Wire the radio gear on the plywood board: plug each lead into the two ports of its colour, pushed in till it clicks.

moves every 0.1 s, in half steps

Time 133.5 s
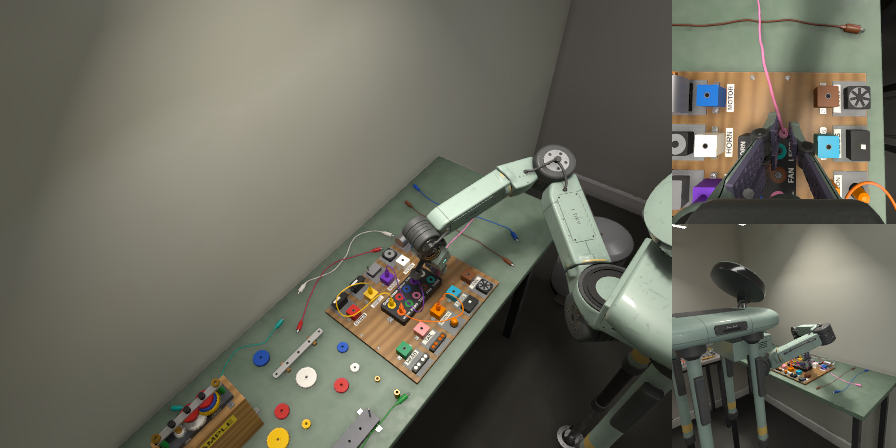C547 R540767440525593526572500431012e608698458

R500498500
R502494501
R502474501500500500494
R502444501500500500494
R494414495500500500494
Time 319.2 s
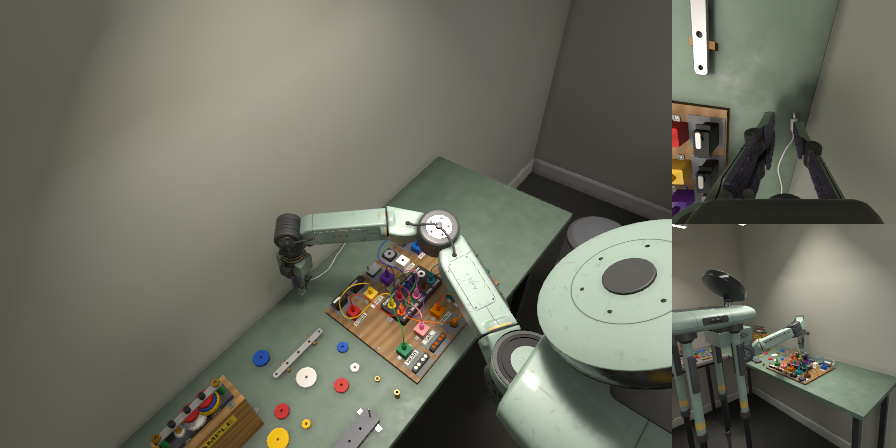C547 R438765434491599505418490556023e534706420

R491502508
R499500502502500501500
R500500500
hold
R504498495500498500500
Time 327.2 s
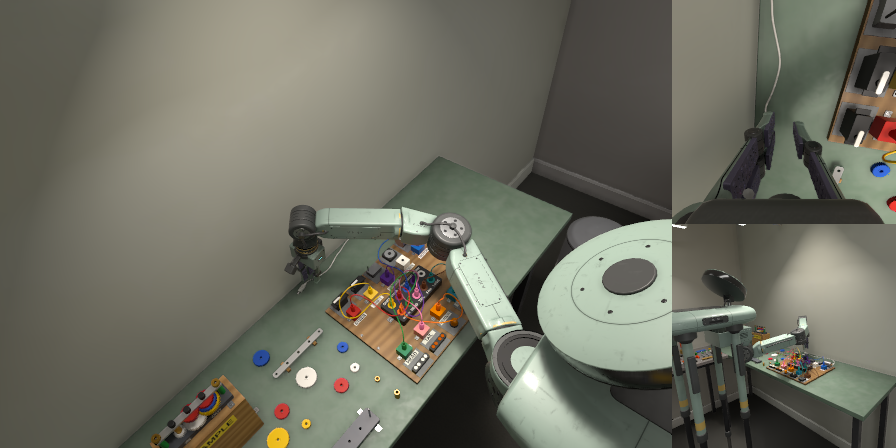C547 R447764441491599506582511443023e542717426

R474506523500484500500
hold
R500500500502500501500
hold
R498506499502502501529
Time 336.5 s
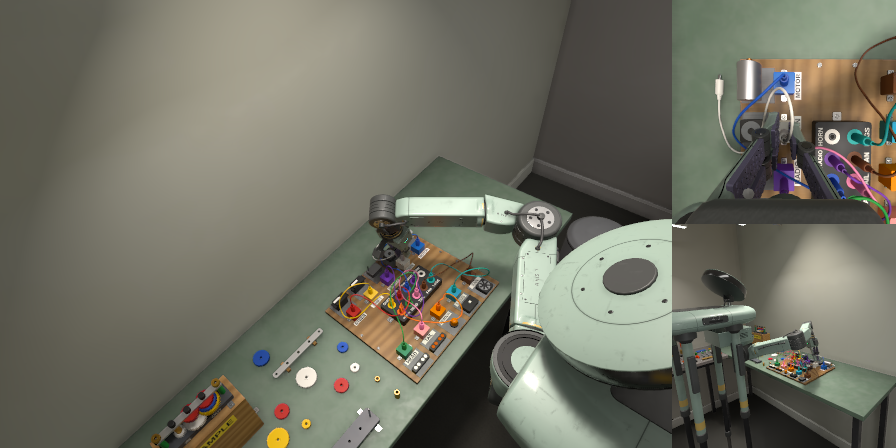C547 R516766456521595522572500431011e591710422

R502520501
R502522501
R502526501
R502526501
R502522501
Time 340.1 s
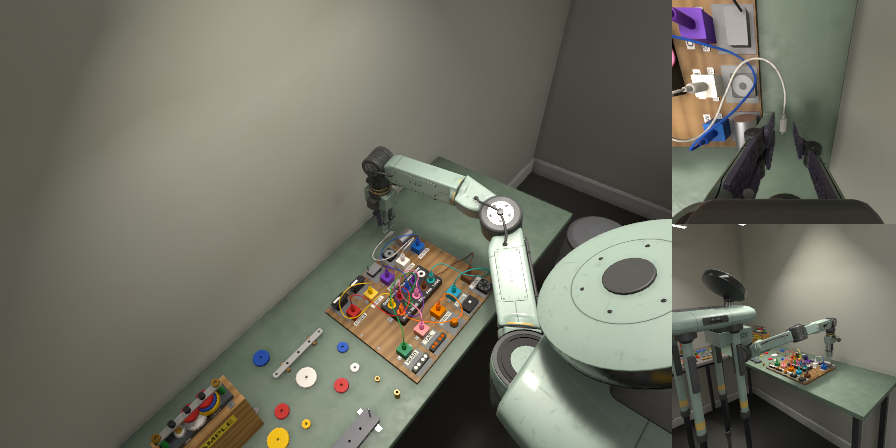C547 R503764484500600499428500570023e571705425

hold
hold
hold
R508532506502502501500
R515562514502504501500
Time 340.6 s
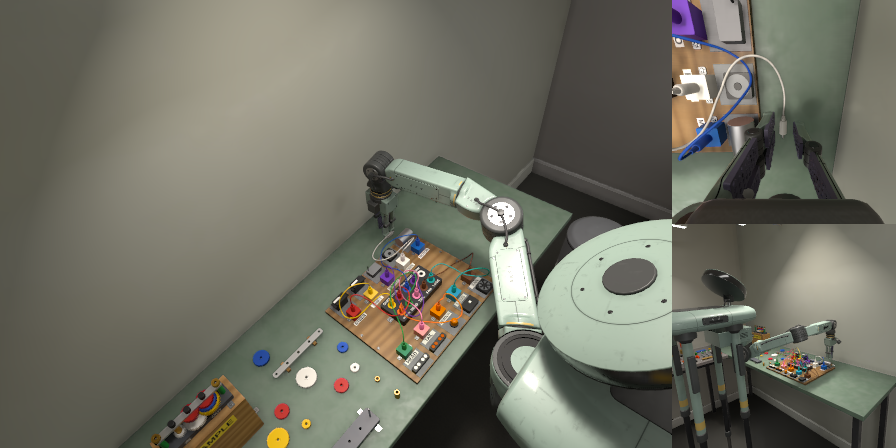C547 R504769485500600500430500571023e572706425

R516574512500504500500
R507558508
R502532501
hold
hold
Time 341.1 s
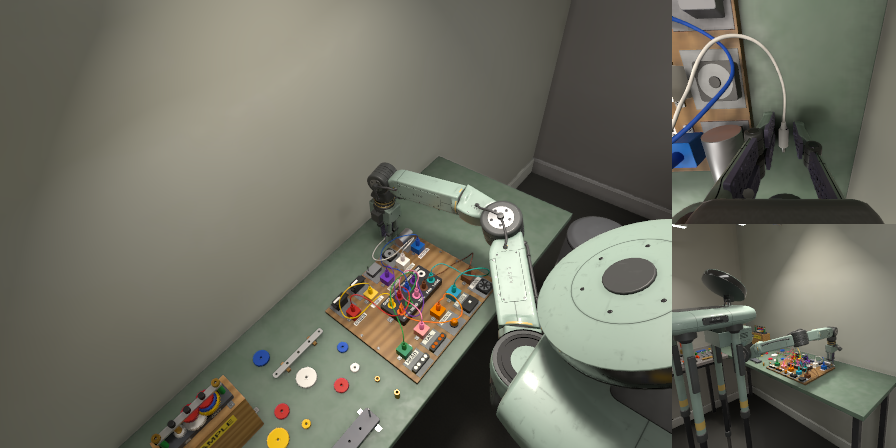C547 R506779486500600500430500572023e574712427

R500498500500500500486
hold
hold
hold
hold
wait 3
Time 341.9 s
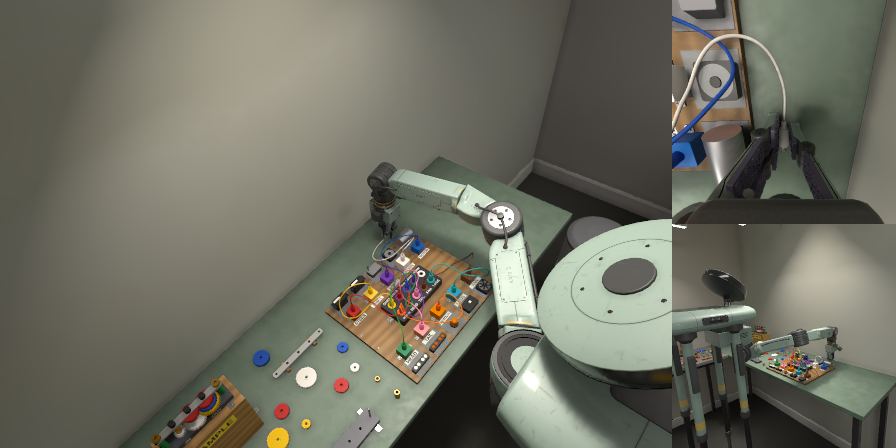C547 R506779486500600500430500572012e574712427

R500466500500498500500
R500432500499488502500
R498404499494460505500
R501400498489432507500
R500404497487416507500
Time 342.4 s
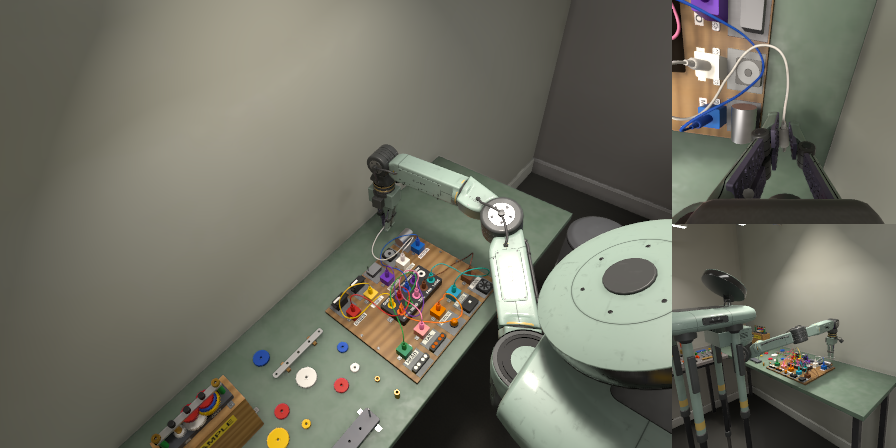C547 R506762486497600496414500551012e572707426

R501410496484412505500
R507414491483410502500
R516426482483412499500
R529436472482410497500
R539452462484412495500e490466487
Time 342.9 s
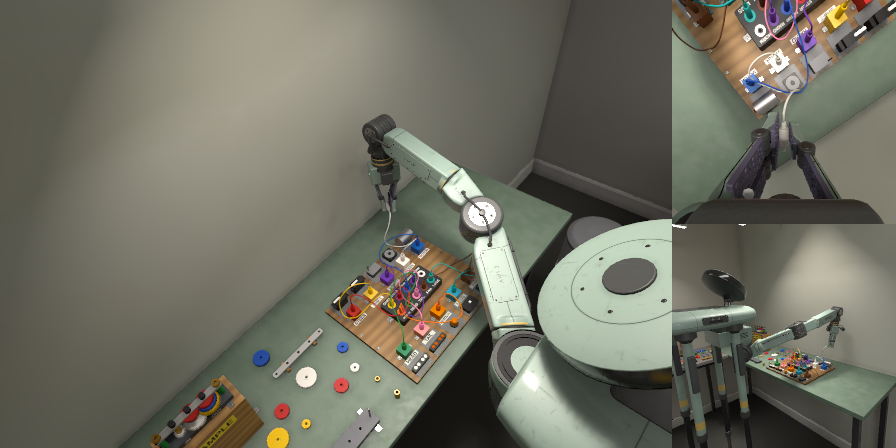C547 R509741483505598481403500476012e559703424

R547466453485410491500e517450481
R552478446486412489500e536446477
R550486442487412487500e548450477
R550492442488414486500e556458477
R547494440491412485500e560460475
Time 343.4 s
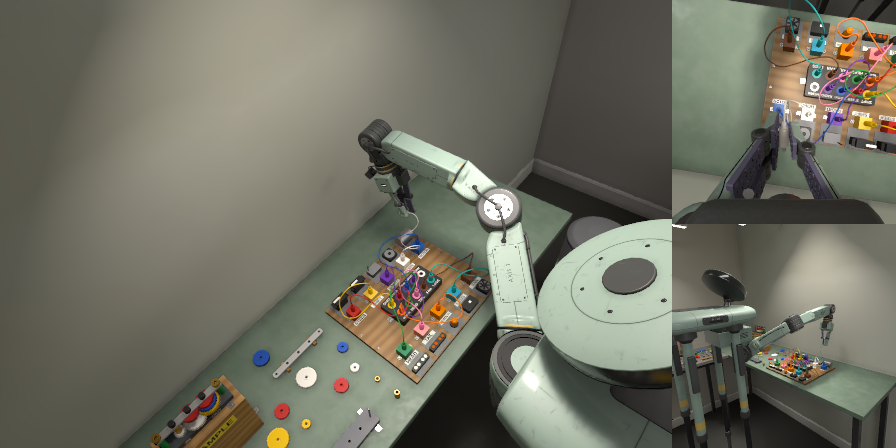C547 R521735469530594483449501414012e569690419

R545500439492412484500
R545508436496410482500e570474471
R542522439499412482500e578504484
R534544450501414483500e578534500
R525564464502414484500e574554509
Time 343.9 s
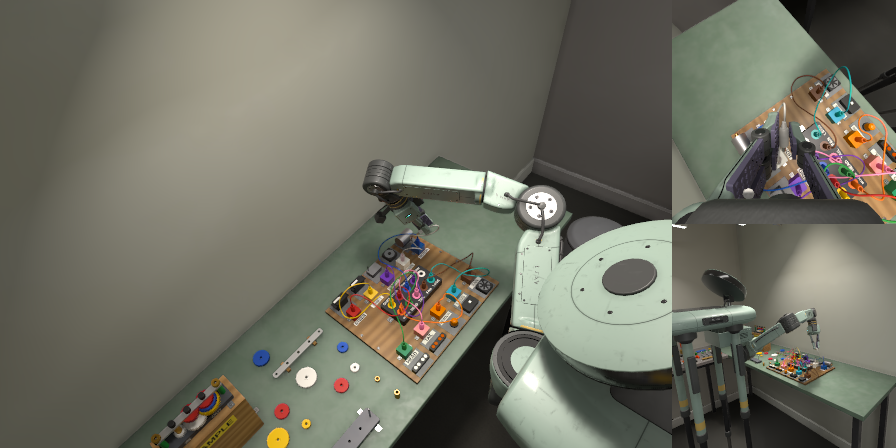C547 R532739454547587513525501403012e588688413

R513584480505416486500e564550506
R503590492507422488500e549540502
R500582497505448491500e529532505
R500562500502476497500
R499536502
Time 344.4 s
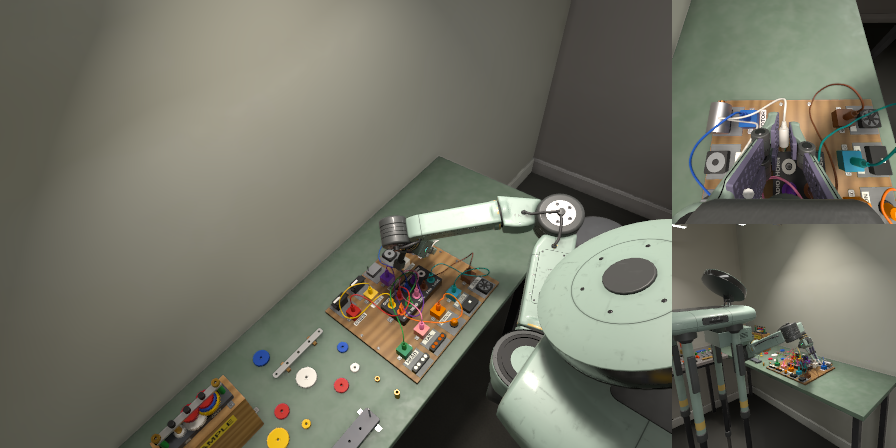C547 R534759451540581542572500430012e598697415

hold
hold
hold
hold
R502520501497500500500
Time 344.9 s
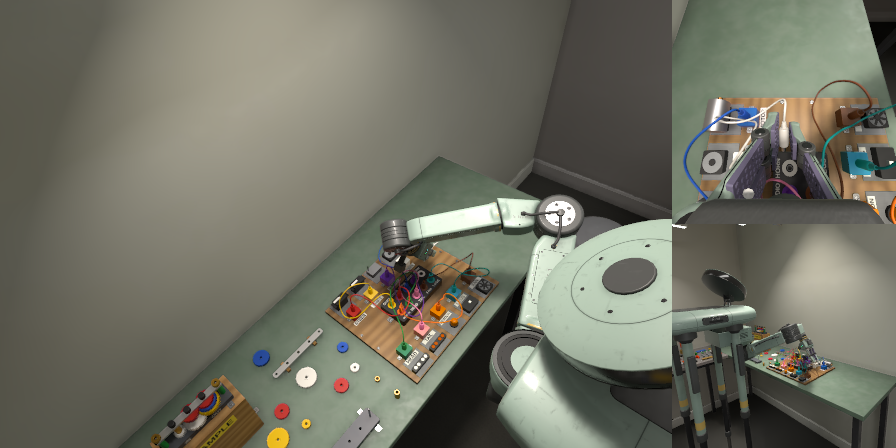C547 R534761451540582542572500431012e598698415

R502538501496500502500
R502544501495500504500
R500536500
R498518496499500502500
R493502492499500502500
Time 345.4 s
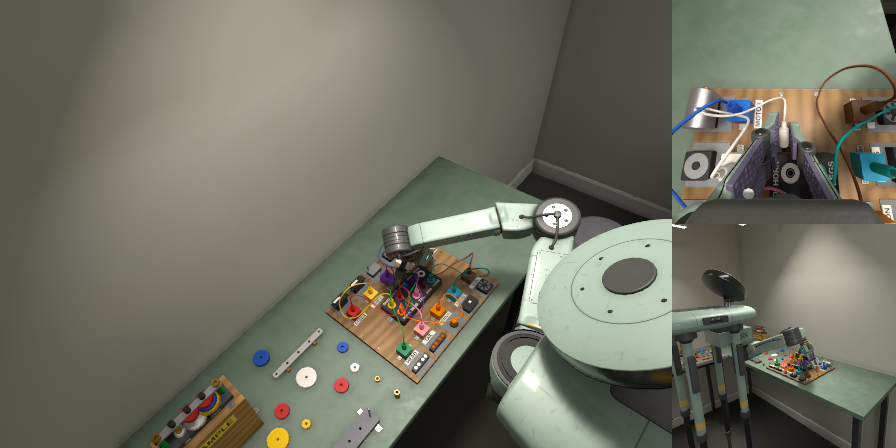C547 R534770451538584539572500431012e599703417

R492490491498500503500
R490486490494500505500
R490486490491500508500
R492490491489500511500
R492494494487500513500
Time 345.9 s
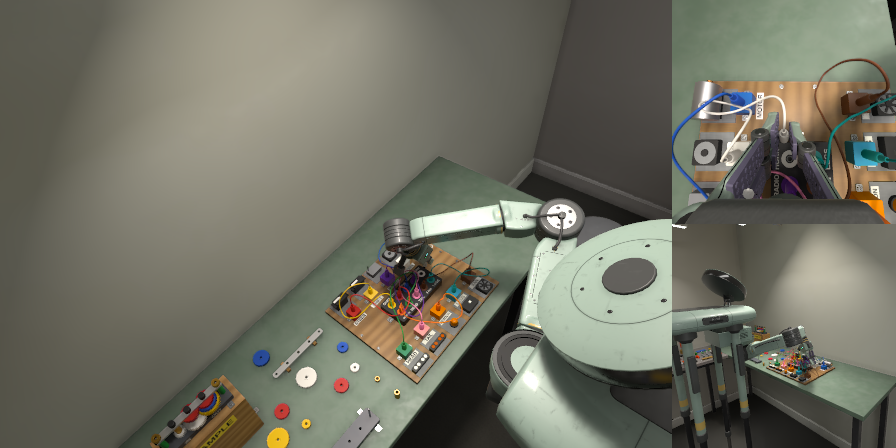C547 R532767449533588534572500431012e600703416

R494496495487500513500
R495498496487500513500
R498498496489500511500
R498498496492500507500
R500500500
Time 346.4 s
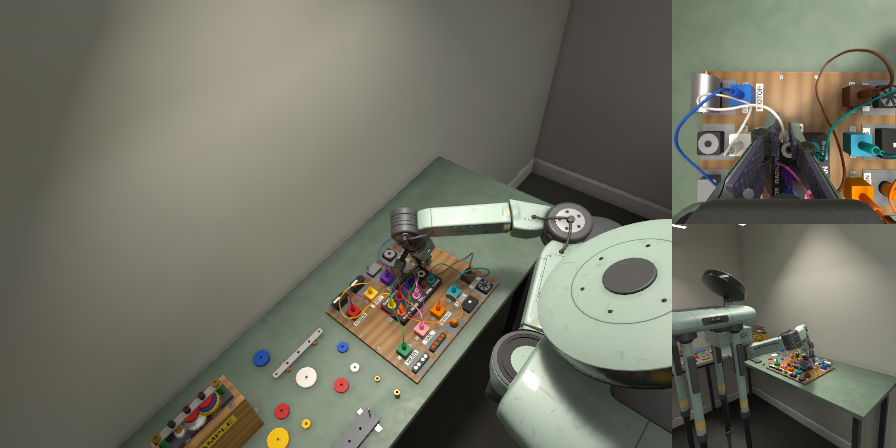C547 R531766448525593526572500431012e605706415

R502498501
R502490501500500500494
R499474494500500500494
R494460485499500502494
R485468473
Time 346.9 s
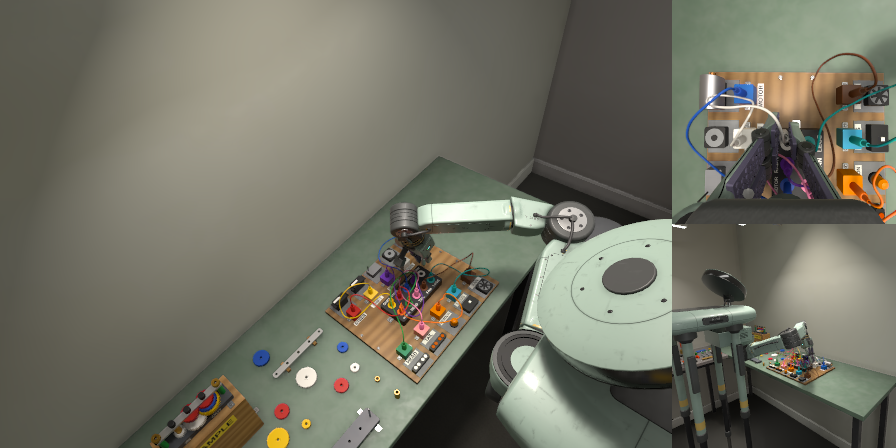C547 R530761446524594525572500431011e605704415

R484486468
R488500476
hold
hold
hold
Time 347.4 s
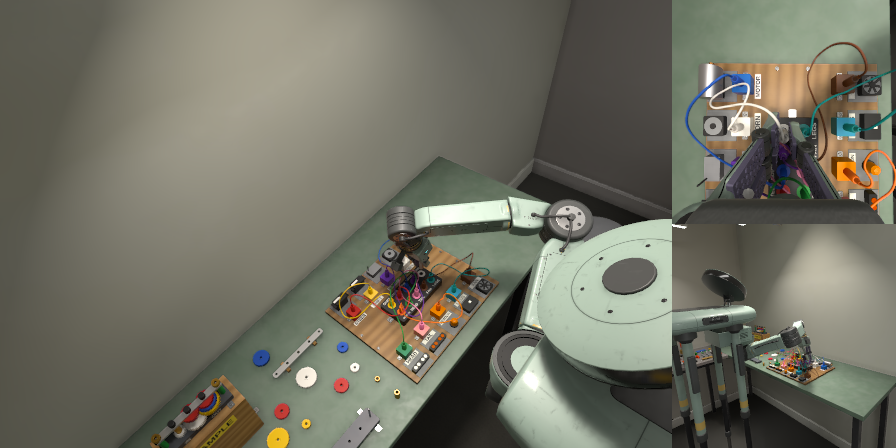C547 R528760442524594525572500431011e603702415

R499508502492500507500
R500516503489500511500
R502522504490500510500
R500522500
R498518499
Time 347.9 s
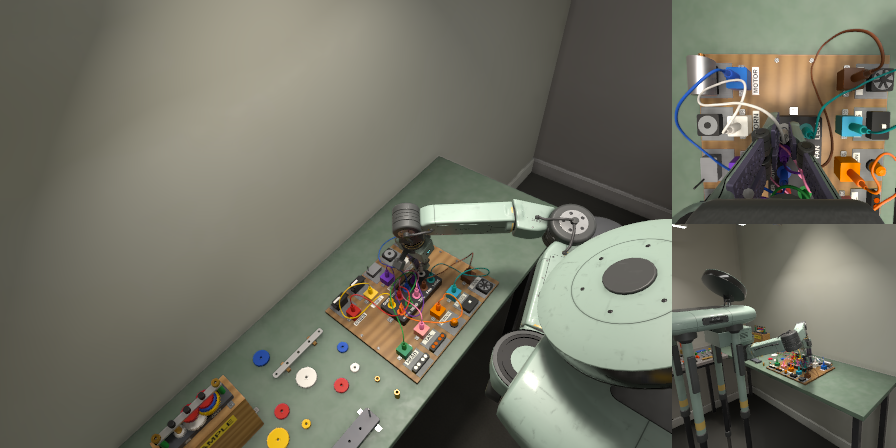C547 R528764443519596519572500431011e606707415

R500512500
R500510500
R500510500
R500514500
R500518500
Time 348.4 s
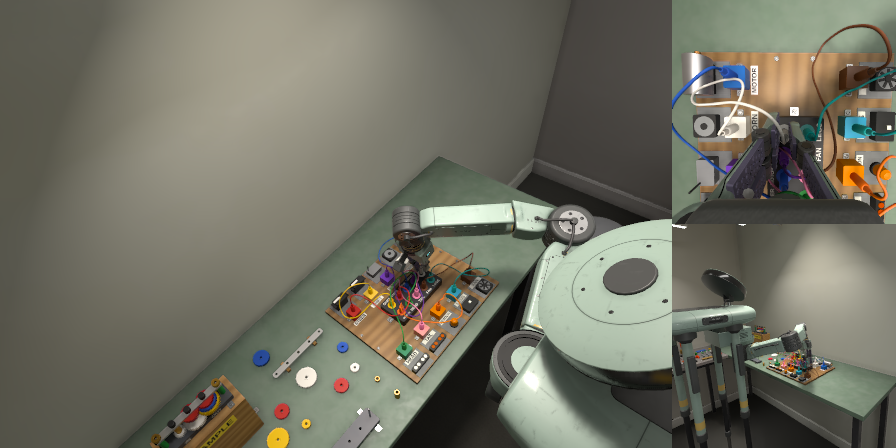C547 R529766443519596520572500431011e606708415

R500520500
R500520500
R500524500
R500528500
hold
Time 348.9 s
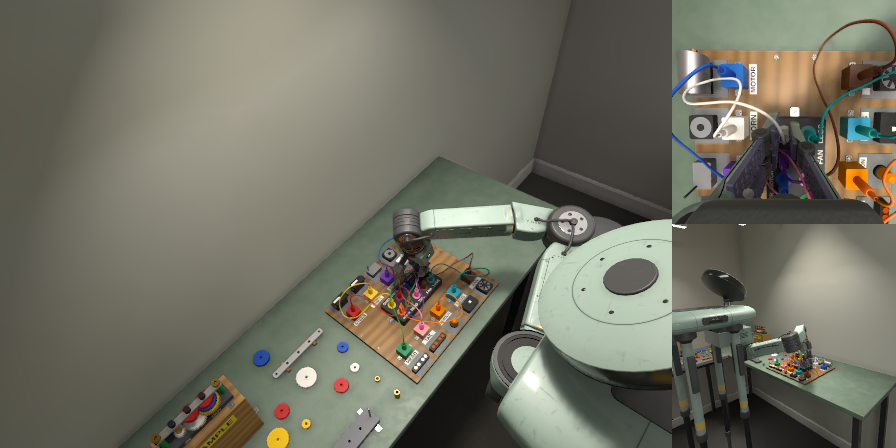C547 R529768443519596520572500431011e606708416

hold
R500512500
R500504500498500499510
R500502500498500499506
R500502500500500500500
hold
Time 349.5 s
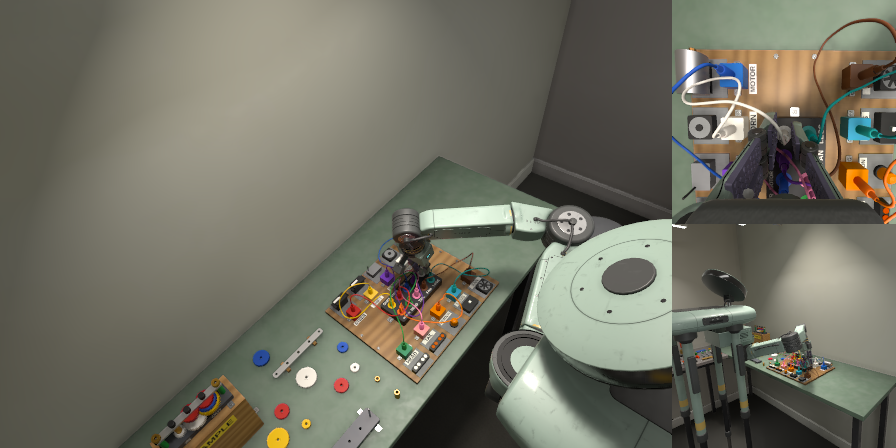C547 R529768443519596520572500431017e606708416

R500494500
R499470502
R499440502499500502506
R500412500491500508500e506482489
R501398498482500517540
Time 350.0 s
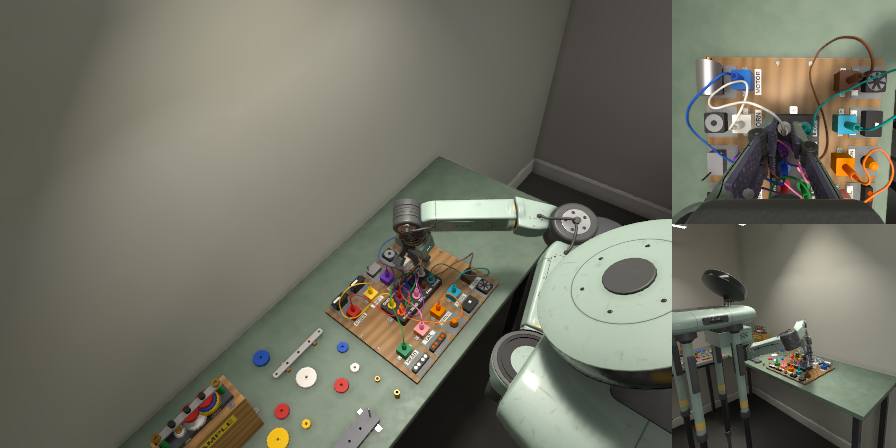C547 R528757443517597518572500431017e606705414

R501400498476500522540
R498412499476500522540
R497428500481500518540
R498448499487500513540
R500472500494500505540
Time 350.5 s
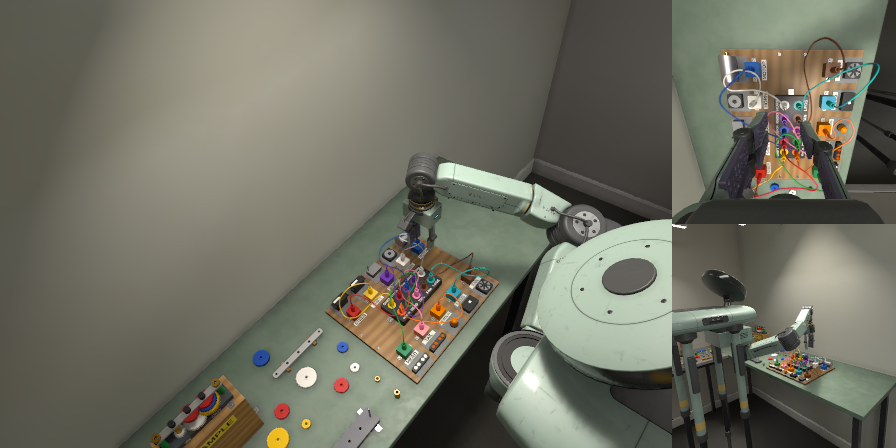C547 R528736442500600501572500431046e608704412

R500490500497500500534
hold
hold
R500500500
hold
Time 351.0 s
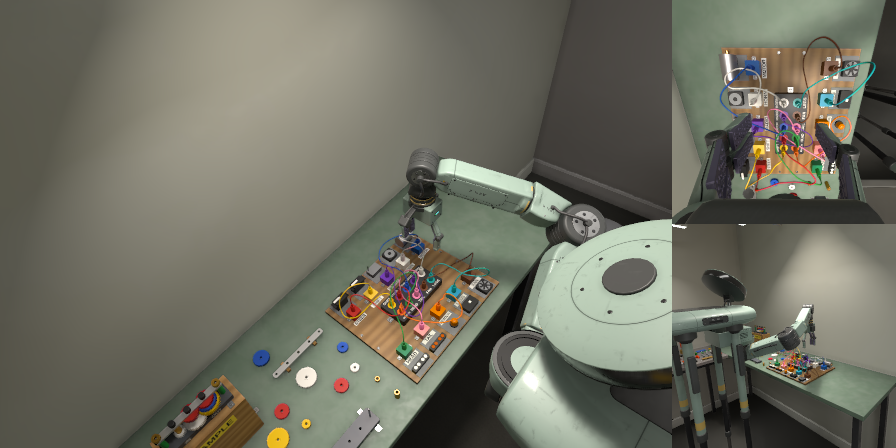C547 R528735442500600499572500431079e608703412

hold
hold
hold
hold
hold
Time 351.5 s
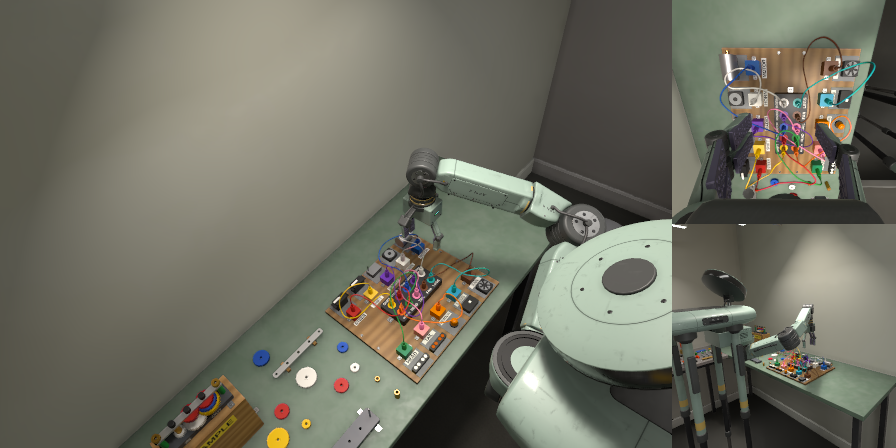C547 R528735442500600499572500431079e608703412

hold
hold
hold
hold
hold
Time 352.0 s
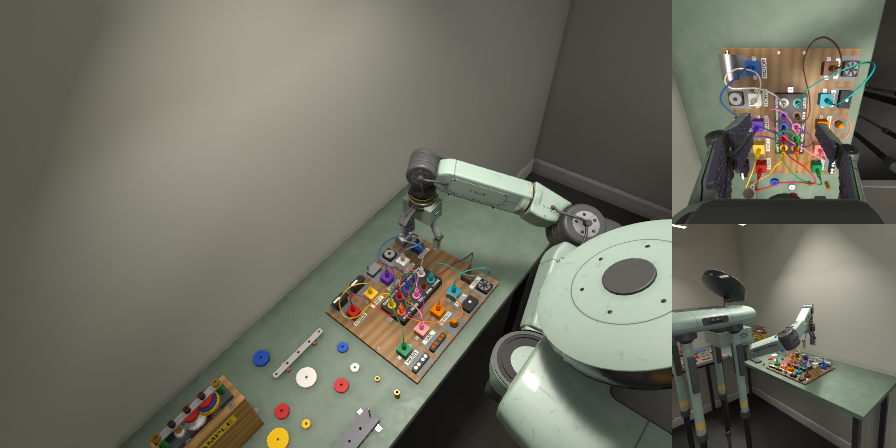C547 R528735442500600499572500431079e608703412

done
